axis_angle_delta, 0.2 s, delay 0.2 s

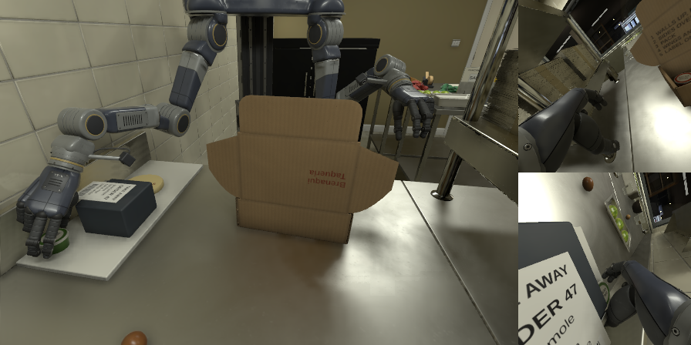R 540 -607 42, -5 -40 -92, 99 -11 -1, 72, tips 15 4 124, 24 90 125, 6 90 125, -10 41 66, -21 39 60. L 527 241 166, 41 -9 -91, -89 19 -42, 72, tips 15 -4 125, 24 -90 125, 6 -90 125, -10 -40 66, -21 -39 60. Base. Camera 1059 -322 404, -85 25 -46, 28 96 0

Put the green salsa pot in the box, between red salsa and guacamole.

right position: -0.1 0.1 -1.1; rotation: -0.42 -0.90 0.09 0.1; gripper: 6.5; thumb: 0.0 0.6 0.0; index: 0.0 -0.5 0.0; middle: 0.0 -0.5 0.0; ring: 0.0 0.0 0.0; little: 0.0 0.0 0.0
left position: 0.0 0.1 0.0; rotation: -1.00 -0.06 0.00 0.1; gripper: 7.1; thumb: 0.0 0.0 0.0; index: 0.0 0.0 0.0; middle: 0.0 0.0 0.0; ring: 0.0 0.0 0.1; little: 0.0 0.0 0.0
base: 0.0 0.0 0.0
